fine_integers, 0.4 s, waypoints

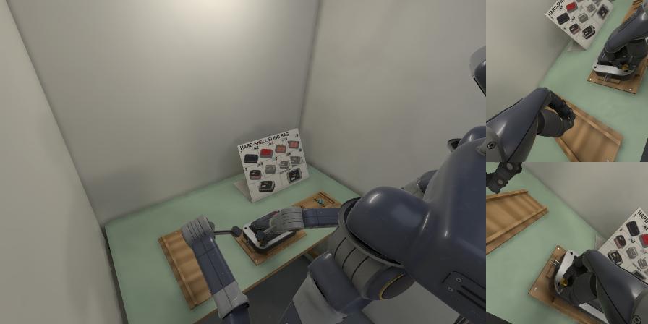R 463 97 877, 0 0 -100, 100 0 0, 4, tips 16 33 124, 16 60 125, 6 45 65, -10 43 57, -21 41 52. L 497 300 943, 0 0 -100, -87 50 0, 0, tips 15 -42 124, 24 -50 125, 6 -50 125, -10 -41 60, -21 -40 54. Base. Camera 4 522 1623, 69 -49 -53, -57 -82 3
46280,9668,87710,22243,22176,32,408,1555,3303,12397,1574,5959,12526,630,4463,6497,-967,4289,5721,-2131,4093,5196,49680,30031,94342,15687,-27197,-65,0,1491,-4162,12432,2387,-5023,12522,637,-5030,12519,-966,-4111,6026,-2118,-4048,5446,0,0,0

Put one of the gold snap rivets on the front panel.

46169,9599,86977,22249,22173,26,0,1635,4006,12213,1668,5251,12324,625,4471,6521,-974,4297,5714,-2097,4085,5197,49670,30029,94349,15688,-27198,-72,0,1502,-4553,12317,2335,-4807,12434,624,-4837,12418,-977,-4136,6022,-2085,-4047,5436,26,4,0
